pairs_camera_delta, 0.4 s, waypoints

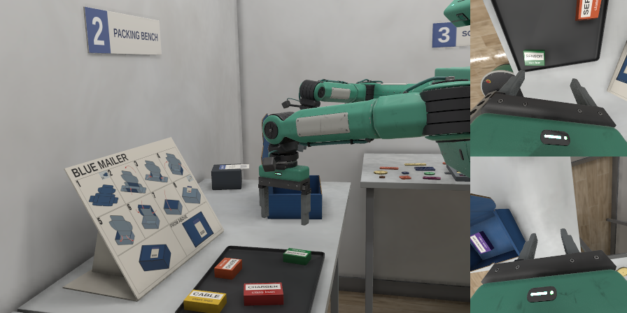R 246 -34 1728, -14 97 21, 33 -16 93, 50. L 116 140 1112, 4 98 19, -81 -8 58, 97. Base. Camera 449, -4 -98 -19

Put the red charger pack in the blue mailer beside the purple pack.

R: position x=+0 y=-1 z=+0 | L: position x=-42 y=+39 z=-144 rotation rx=-1.1 ry=-22.3 rz=-4.6 | base forward=+0 left=+0 turn_left=+0.0
